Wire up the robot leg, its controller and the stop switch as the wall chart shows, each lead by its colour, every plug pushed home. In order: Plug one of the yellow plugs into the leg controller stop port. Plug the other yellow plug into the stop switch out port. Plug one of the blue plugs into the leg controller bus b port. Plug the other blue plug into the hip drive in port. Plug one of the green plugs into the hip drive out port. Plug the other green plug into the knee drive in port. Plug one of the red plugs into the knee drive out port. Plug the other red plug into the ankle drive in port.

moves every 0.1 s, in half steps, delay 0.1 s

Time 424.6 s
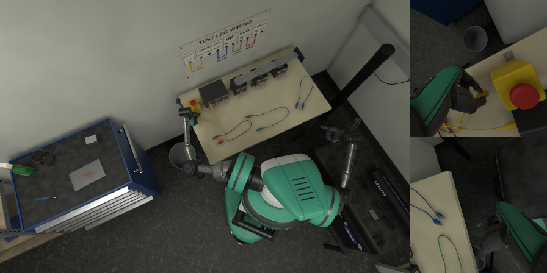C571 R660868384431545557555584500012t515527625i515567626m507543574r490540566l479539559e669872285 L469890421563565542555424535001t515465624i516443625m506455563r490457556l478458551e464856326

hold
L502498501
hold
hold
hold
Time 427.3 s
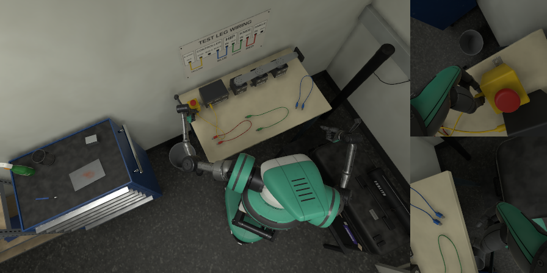C571 R660868384431545557555584500012t515527625i515567626m507543574r490540566l479539559e669872285 L466889427564565541557424531000t513463624i516442626m506455563r490457556l478458551e463853332

L498496517
hold
hold
R504498499501494485500 L501498504t506483494i504520492
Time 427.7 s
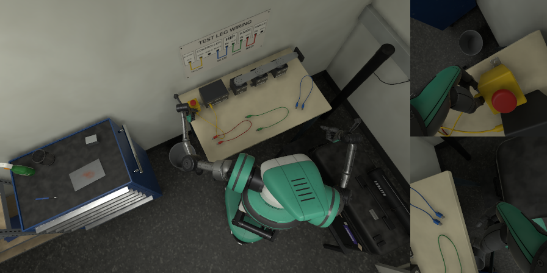C571 R660868384431545557555584500012t515527625i515567626m507543574r490540566l479539559e669872285 L465889428564565541557424532000t513463624i516441626m506455563r490457556l478458551e463852333

R508494498501488469500 L501498498t502494498i501507498
R511490495501486463500 L501498498t499500500i499500500
R512488491503486462500 L500498500t499501500i499499500
R516488488505484462500 L493490489t499502500i499499500
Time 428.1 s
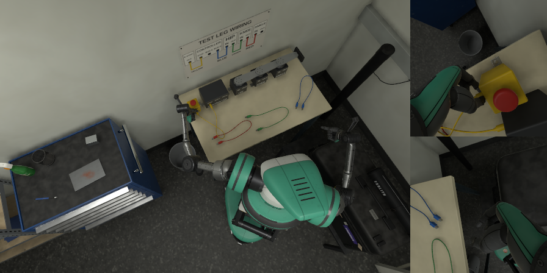C571 R661868383436556553568573505012t515527625i515567626m507543574r490540566l479539559e672870285 L466889427564565542557424531002t514464624i516440626m506455563r490457556l478458551e463853332

R517486486507484463500 L485478479t500502499i500499499
R519486483510484465500 L484458475502502500500t500506500i499495499m500500502r500501501l500501501
R519486483512484464500 L493442479502504500500t501507500m500499504r501503503l500500503
R519486483514484466500 L524432498506508499500m500501506r500502506l500501503
